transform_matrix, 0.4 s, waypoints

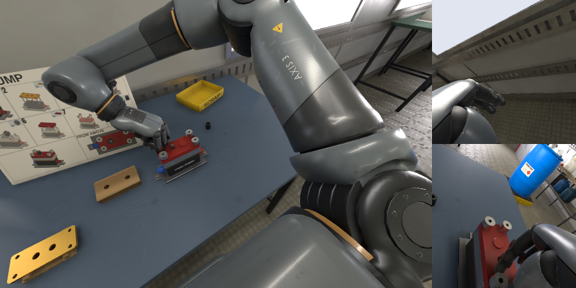R 467 -59 937, 0 0 -100, -56 -83 -1, 5, tips 15 31 123, 25 61 124, 6 44 66, -13 41 58. L 313 566 1011, 0 1 -100, -70 -71 -1, 96, tips 17 13 122, 29 -106 123, 6 -107 125, -18 -107 121. Base. Camera 118 -41 1284, 57 -35 -74, -52 -85 0
right matrix: 0.828 -0.561 0.003 0.467 -0.561 -0.828 0.004 -0.059 0.000 -0.005 -1.000 0.937; gripper: 0.005; thumb: 0.015 0.031 0.123; index: 0.025 0.061 0.124; middle: 0.006 0.044 0.066; ring: -0.013 0.041 0.058
left matrix: 0.713 -0.701 0.001 0.313 -0.701 -0.713 0.010 0.566 -0.006 -0.008 -1.000 1.011; gripper: 0.096; thumb: 0.017 0.013 0.122; index: 0.029 -0.106 0.123; middle: 0.006 -0.107 0.125; ring: -0.018 -0.107 0.121
base: 0.000 0.000 0.000

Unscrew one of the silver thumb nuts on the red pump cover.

right matrix: 0.934 0.358 -0.003 0.467 0.358 -0.934 0.003 -0.064 -0.002 -0.004 -1.000 0.938; gripper: 0.000; thumb: 0.021 0.054 0.114; index: 0.023 0.039 0.114; middle: 0.006 0.045 0.064
left matrix: 0.713 -0.701 0.002 0.313 -0.701 -0.713 0.010 0.566 -0.005 -0.008 -1.000 1.011
base: 0.000 0.000 0.001
